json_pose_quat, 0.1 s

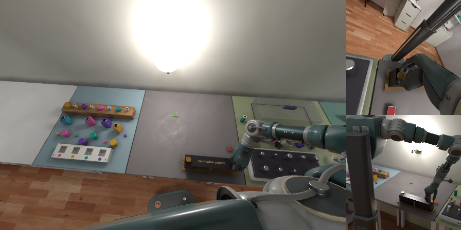R 227 -363 86, -2 -1 -100, -78 63 1, 20, tips 15 28 124, 24 63 125, 6 64 125, -10 40 58, -21 40 53. Base. Camera 120 -19 822, 52 -9 -85, -17 -99 0
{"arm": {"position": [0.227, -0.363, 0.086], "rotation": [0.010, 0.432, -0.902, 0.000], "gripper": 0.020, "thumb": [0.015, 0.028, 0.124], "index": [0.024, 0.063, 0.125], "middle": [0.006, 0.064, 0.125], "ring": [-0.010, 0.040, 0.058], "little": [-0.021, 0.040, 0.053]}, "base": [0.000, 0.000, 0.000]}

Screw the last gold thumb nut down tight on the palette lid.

{"arm": {"position": [0.226, -0.360, 0.086], "rotation": [0.007, 0.211, -0.977, -0.001], "gripper": 0.005, "thumb": [0.017, 0.043, 0.120], "index": [0.023, 0.058, 0.123], "middle": [0.006, 0.059, 0.123], "ring": [-0.010, 0.041, 0.058], "little": [-0.021, 0.041, 0.051]}}
